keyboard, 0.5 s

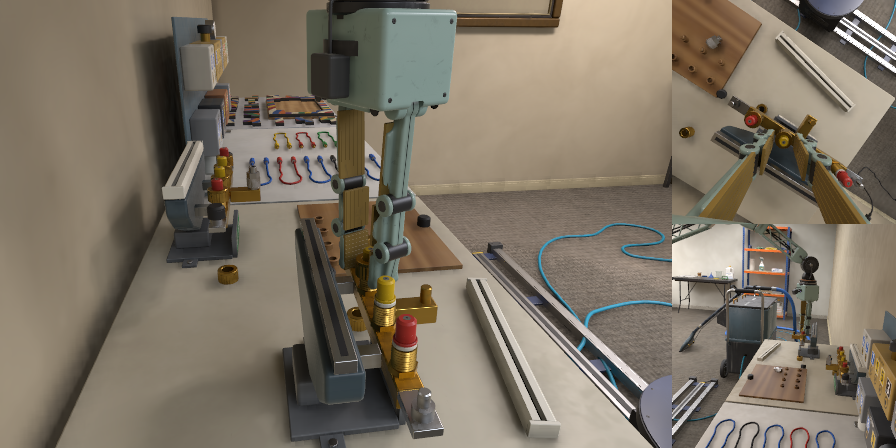R 37 230 460, 0 100 0, 56 0 -83, 39. Base. Camera 379, 0 39 92, 100 -1 0

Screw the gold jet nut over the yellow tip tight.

> d3 s1 q41
